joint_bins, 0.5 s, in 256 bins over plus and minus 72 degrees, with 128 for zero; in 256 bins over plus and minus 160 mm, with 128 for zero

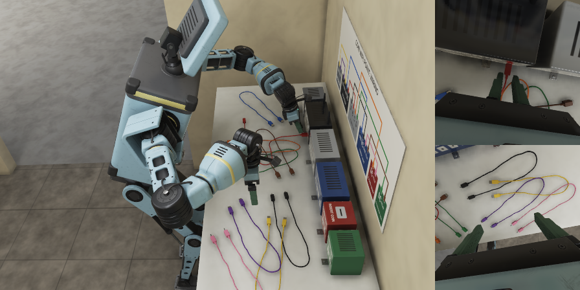R joints 131 78 -98 131 96 -93 52, 371 -348 1015, 6 -1 -100, 0 -100 1, 110. L joints 96 35 -87 95 58 -74 61, 583 165 854, 35 -2 -94, -4 -100 0, 20. Torso joints 434. Base. Camera 391 -1309 2042, -10 75 -65, 99 5 -9

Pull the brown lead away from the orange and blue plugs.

128 128 128 128 128 128 128 255 131 150 124 157 149 130 73 46 128 128 128 128
